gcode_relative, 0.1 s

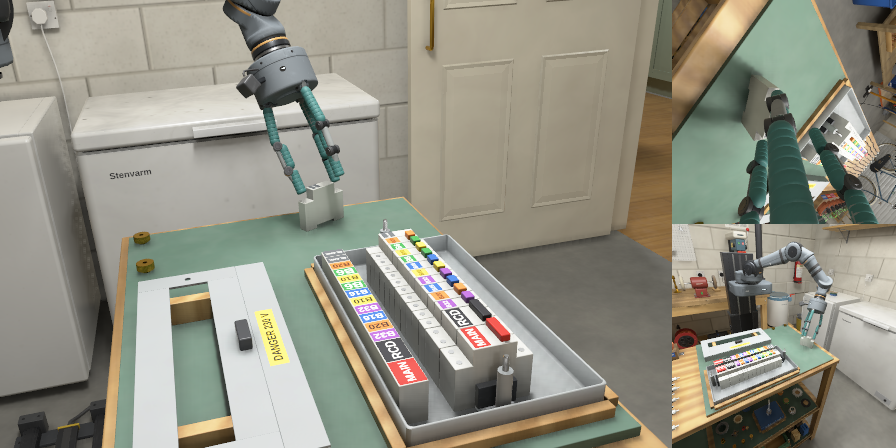R 646 145 96, 23 -46 -86, 97 0 26, 65. Base. Camera 436 -789 428, 22 89 -40, 97 -26 -5

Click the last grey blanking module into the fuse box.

G91 G1 X0.8 Y-0.8 Z-1.3
